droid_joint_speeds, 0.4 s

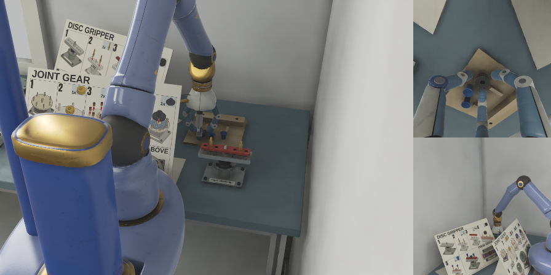R joints 4 38 -6 107 8 35 -22, 506 -65 30, 0 1 -100, 99 11 0, 40, tips 0 -28 147, 24 14 147, -24 14 146. Torso joints 575. Base. Camera -718 -334 860, 81 16 -56, 21 -98 2

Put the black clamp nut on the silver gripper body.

[0.00, 0.00, 0.00, 0.00, 0.00, 0.00, 0.00, 0.79, 0.000, 0.011, -0.001, -0.009, -0.007, 0.002, 0.010, -0.005, 0.000, 0.000, 0.000, 0.000, 0.000]
